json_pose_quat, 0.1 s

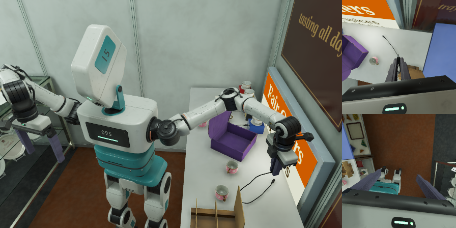R 353 -119 439, 0 0 -100, 0 -100 0, 128. L 28 686 289, -18 4 -98, 85 51 -13, 10. Base. Camera 772 534 1030, -77 -29 -57, -34 94 -3
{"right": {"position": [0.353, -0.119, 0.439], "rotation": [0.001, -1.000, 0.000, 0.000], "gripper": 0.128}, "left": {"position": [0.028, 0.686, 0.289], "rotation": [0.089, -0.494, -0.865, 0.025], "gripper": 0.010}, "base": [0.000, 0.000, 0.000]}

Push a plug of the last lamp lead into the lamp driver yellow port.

{"left": {"position": [0.028, 0.686, 0.288], "rotation": [0.089, -0.493, -0.865, 0.025], "gripper": 0.000}}
